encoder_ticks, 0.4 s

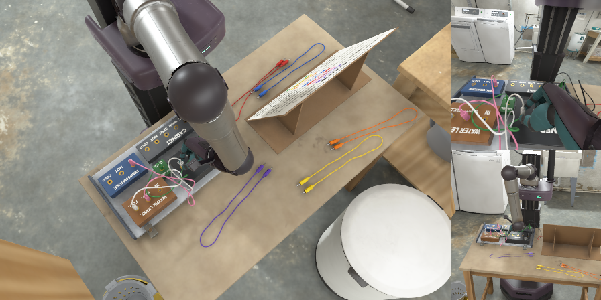R joints 14 72 10 106 144 -57 53, 268 -113 71, -16 -51 -84, -97 24 3, 0, tips 13 37 125, 16 58 127, 7 45 64, -10 42 57, -22 41 52. Torso joints 866. Base. Camera 696 -234 1149, -33 21 -92, 63 77 -5
2202,2863,2165,3250,3687,1402,2656,0,13,37,125,16,58,127,7,45,64,-10,42,57,-22,41,52,866,0,0,2048

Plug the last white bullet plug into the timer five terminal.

2201,2868,2165,3247,3687,1403,2657,0,14,48,121,17,46,123,7,45,64,-10,42,57,-22,41,52,866,0,0,2048
